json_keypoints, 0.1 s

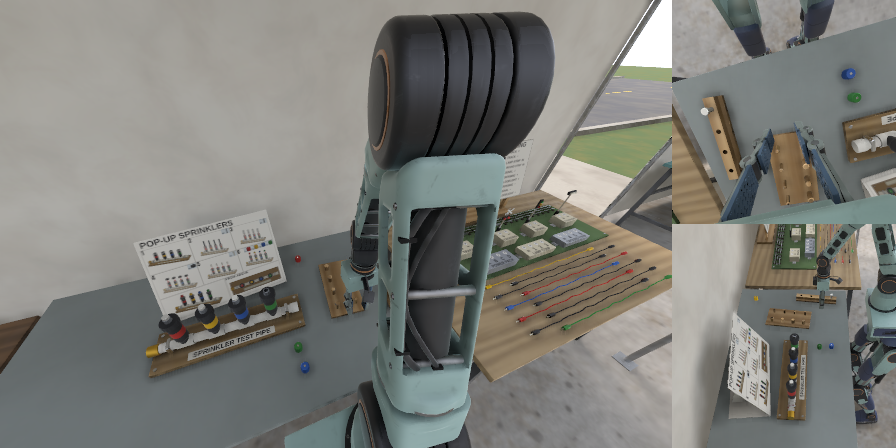R 329 -80 150, 1 1 -100, 0 100 1, 38. Base. Camera 1 106 754, 74 -27 -62, -34 -94 0
{"arm": {"points": [327.9, -81.4, 269.6, 328.7, -109.3, 149.3, 328.8, -50.9, 149.9]}, "base": [0.0, 0.0, 0.000]}

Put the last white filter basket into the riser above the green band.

{"arm": {"points": [309.3, -130.0, 259.0, 309.5, -158.9, 138.9, 310.4, -100.4, 139.1]}, "base": [-0.1, -0.1, 0.000]}
